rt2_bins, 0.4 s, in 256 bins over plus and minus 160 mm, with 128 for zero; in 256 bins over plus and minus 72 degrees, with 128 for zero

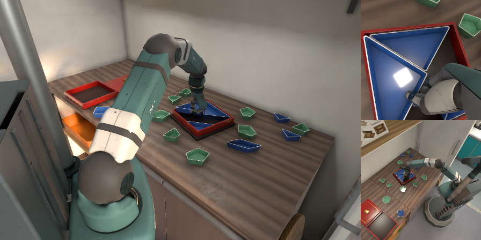R 450 503 57, -42 43 -80, 62 -51 -60, 0, tips 36 53 119, 21 50 122, 5 41 64. Base. Camera 97 -377 640, 27 79 -56, 95 -32 1

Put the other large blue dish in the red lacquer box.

0 129 127 116 128 128 128 255 128 128 128 128 128 128 128 128 128 128 128 128
